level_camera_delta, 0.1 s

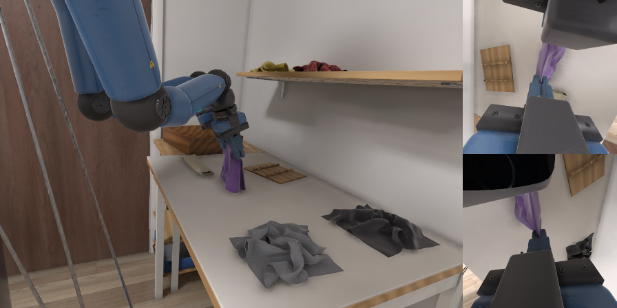R 41 207 803, 36 92 16, 83 -40 38, 3. L -5 203 899, 45 89 -10, -83 38 -40, 6. Base. Camera 336, 2 25 97, 100 -8 0

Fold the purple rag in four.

R488506494500500499499 L489506495500501499501 B500500500
